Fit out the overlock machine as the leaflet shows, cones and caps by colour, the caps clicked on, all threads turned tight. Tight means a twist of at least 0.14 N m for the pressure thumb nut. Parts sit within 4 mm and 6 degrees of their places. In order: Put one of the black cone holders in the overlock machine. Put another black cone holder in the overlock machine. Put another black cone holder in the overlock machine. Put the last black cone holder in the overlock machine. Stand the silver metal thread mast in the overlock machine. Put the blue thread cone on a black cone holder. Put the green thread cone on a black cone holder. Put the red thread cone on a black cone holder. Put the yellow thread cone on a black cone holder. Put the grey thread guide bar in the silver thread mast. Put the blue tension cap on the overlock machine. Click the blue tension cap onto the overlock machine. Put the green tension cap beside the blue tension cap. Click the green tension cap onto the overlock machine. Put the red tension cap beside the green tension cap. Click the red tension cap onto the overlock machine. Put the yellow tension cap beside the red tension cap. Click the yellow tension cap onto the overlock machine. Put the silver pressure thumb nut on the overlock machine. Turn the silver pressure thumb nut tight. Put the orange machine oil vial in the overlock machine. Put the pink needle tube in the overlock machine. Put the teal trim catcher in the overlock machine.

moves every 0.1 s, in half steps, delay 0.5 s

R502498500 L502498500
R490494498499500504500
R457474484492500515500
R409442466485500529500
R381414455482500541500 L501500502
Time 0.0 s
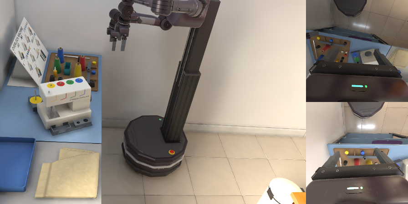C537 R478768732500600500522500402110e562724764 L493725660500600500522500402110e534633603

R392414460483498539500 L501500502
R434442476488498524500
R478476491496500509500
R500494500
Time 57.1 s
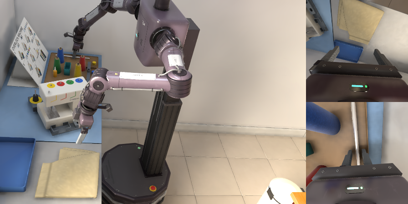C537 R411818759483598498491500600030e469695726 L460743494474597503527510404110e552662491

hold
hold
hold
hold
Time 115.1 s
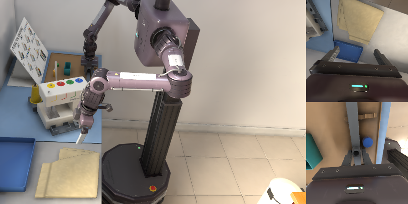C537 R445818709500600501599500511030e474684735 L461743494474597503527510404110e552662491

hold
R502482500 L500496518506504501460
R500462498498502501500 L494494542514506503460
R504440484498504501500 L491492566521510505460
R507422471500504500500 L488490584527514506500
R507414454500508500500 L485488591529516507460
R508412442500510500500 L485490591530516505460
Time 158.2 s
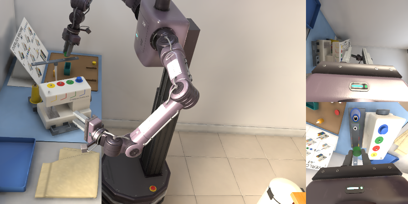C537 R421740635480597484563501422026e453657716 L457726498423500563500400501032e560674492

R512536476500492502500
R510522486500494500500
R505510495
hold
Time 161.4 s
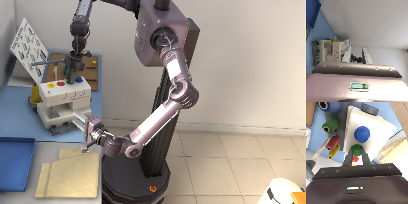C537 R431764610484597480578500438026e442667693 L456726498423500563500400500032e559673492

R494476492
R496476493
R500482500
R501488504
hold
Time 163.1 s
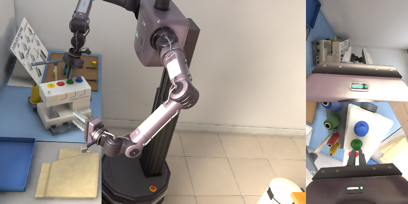C537 R430759609484597480578500438007e442665692 L457726498423500564500400500032e559673492

R501518502
R501516502
R501522502
R501528504
R501528502
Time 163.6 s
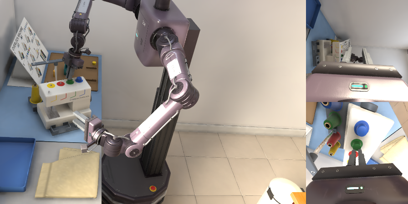C537 R430760609484597480578500438007e442665692 L457726498423500563500400500032e559673492

R501528502500500498500
hold
hold
R501508504
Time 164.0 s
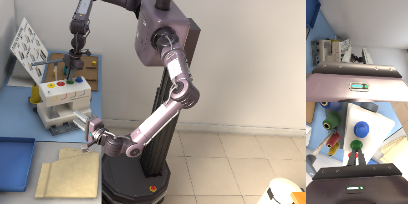C537 R430761609483596480578501438007e442666692 L457725499423500564500400501032e559673492

R506488508500498498500
R528472527500494498500e507478524
R553462552503488497500
R569476574505484495500
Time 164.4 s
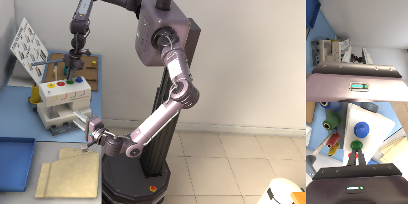C537 R430761609483596479578501438007e442666692 L457725499423500564500400501032e558674492

R571494583507484496500
R561510589507484496500
R549516590507482496535e534500566
R535520595509482496500
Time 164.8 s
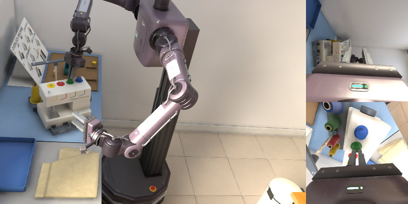C537 R433758612486597480581500441007e443664695 L456726498423500563500400500032e559674492

R517520601509484496500
R492522601509484496500
R467524595507482497500
R446528582507482497500
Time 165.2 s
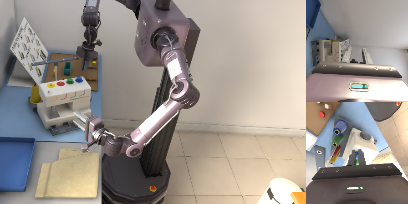C537 R448758631491598484587500451007e449663709 L457725499423500563500400501032e559673492

R434534569509484496500e503500503
R434550552509486498500
R440568537506488499500
R448582529506490499500e471534468
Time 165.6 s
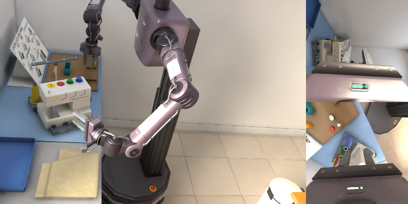C537 R449762652496599489593500463042e460664725 L457725499423500564500400500032e559673492

R453586524504490501500
R458588523504492501500
R458584521504492501500
R463574516504494501500
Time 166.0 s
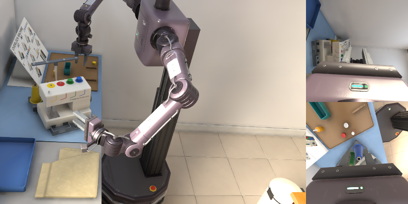C537 R434774666499600495597499475042e462667727 L456726498423500563500400500032e559673492

R471558512502496500500
R480538508502496500500
R488524505e495522485
R495512505500498502500e499518494
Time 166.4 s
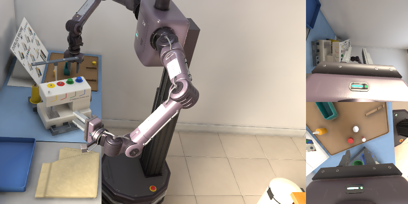C537 R425791671500600498598499481042e457673722 L457725499423500563500400501032e559674492

hold
hold
R502498500
hold
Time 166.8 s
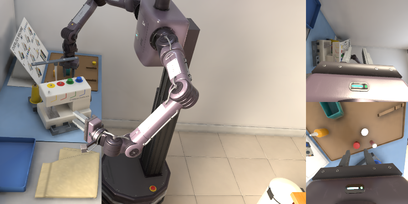C537 R418803673501600500599499485042e452680714 L456726498423500563500400501032e559673492

hold
hold
R502500500
hold
hold
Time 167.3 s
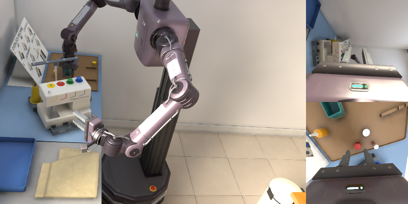C537 R418804673500600500599500486042e453682714 L457726499423500563500400501032e559673492

hold
R503520503
R505542503
R505554503
R503552503500502500500
R502538500
R502520500
R501506502
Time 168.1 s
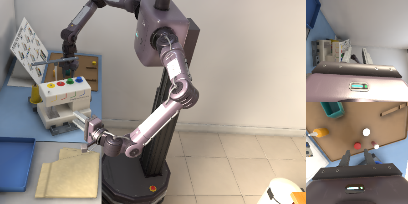C537 R418806673500600500599500486042e453683713 L457725499423500563500400501032e559673492

R501502502
R501500502500500500460
R501500502500500500460
R500498502500500500460
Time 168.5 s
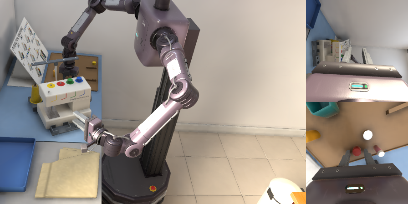C537 R418817673500600500599500485042e452690708 L456726499423500563500400501032e559674492

hold
R502498500500500500469
hold
hold
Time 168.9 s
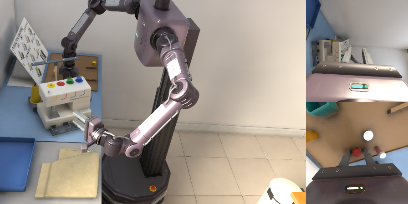C537 R419818673500600500599500485042e452690708 L457725499423500563500400501032e559673492

hold
hold
hold
R501484502
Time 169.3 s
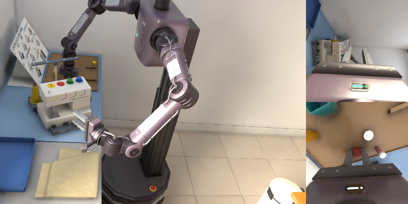C537 R418818673500600500599500485027e452690708 L456726499423500563500400501032e559674492

R501462502
R501436496
R500416490e502454525
R502402484e501448523
R503398478500498500500e502450519
R504396476e503454515
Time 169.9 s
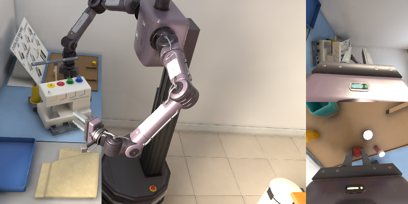C537 R418815673500600500599500485026e452690708 L456726498423500563500400500032e559674492

R502396476
R502396476
R504398476
R502398474
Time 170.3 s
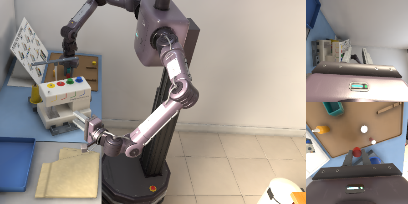C537 R418793669500600500599500485026e453677716 L457726499423500564500400500032e559674492

R503398472e496458493
R503404460e486444474
R503414445e479434458
R503436425e470438435
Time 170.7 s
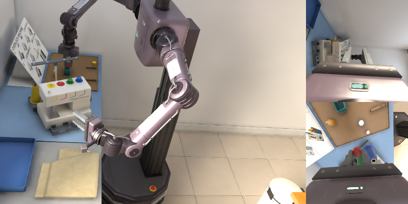C537 R419770663500600500599500486026e455668719 L457726499423500564500400500032e559673492

R505456411e466452418
R503470400e465472412
R504480398e470484411
R507502403
